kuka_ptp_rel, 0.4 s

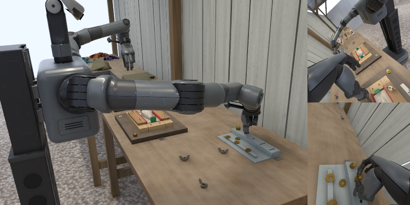R joints 77 47 -82 67 103 -41 -17, 735 -141 35, 1 0 -100, 69 73 1, 6, tips 17 30 107, 25 60 109, 6 44 65, -13 41 58. L joints 63 108 -59 77 144 -104 -95, 417 539 242, 0 0 -100, 0 100 0, 71, tips 16 -3 123, 27 -90 125, 6 -90 125, -13 -40 66. Torso joints 612. Base. Camera 23 -981 542, 32 89 -32, 93 -36 -6

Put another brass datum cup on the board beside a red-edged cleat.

R: PTP_REL {A1 3.70, A2 2.12, A3 -2.12, A4 10.68, A5 -2.99, A6 0.47, A7 6.86}
R: GRIP(0.0)
R: SET_thumb({thumb_x 0.7, thumb_y 1.4, thumb_z 0.2})
R: SET_index({index_x -0.1, index_y -2.7, index_z 0.1})
R: SET_middle({middle_x 0.0, middle_y 1.0, middle_z -1.1})
R: SET_ring({ring_x -0.1, ring_y 1.0, ring_z -0.7})
L: PTP_REL {A1 0.07, A2 -0.13, A3 0.05, A4 0.00, A5 -0.10, A6 -0.01, A7 0.17}
L: GRIP(71.1)
SET_base({forward 0.1, left 0.0, turn_left 0.05})
